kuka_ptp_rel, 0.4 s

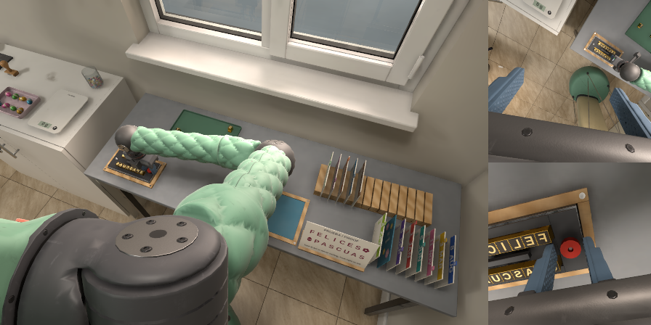R joints 47 17 -88 93 47 -82 96, 592 115 797, 0 -1 -100, -31 -95 1, 35. L joints 114 69 -100 112 102 -98 43, 678 425 1415, 0 0 -100, 0 -100 0, 110. Torso joints 914. Base. Camera 46 -337 1783, 51 7 -85, 7 -100 -4

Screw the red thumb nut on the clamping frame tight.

R: PTP_REL {A1 0.08, A2 0.17, A3 0.14, A4 0.42, A5 0.08, A6 -0.26, A7 0.08}
L: PTP_REL {A1 0.02, A2 -0.05, A3 0.01, A4 0.05, A5 0.01, A6 -0.01, A7 0.10}
